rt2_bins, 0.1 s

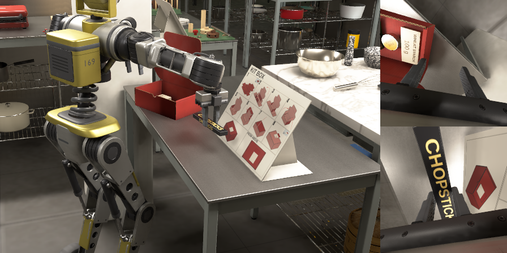R 254 -363 888, -2 -1 -100, 93 -36 -2, 32. L 392 187 938, 9 -8 -99, 0 100 -8, 67. Base. Camera -1069 -1391 1583, 70 60 -39, 66 -75 2

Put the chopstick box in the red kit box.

0 136 144 132 128 129 131 254 128 128 128 128 128 128 99 128 128 128
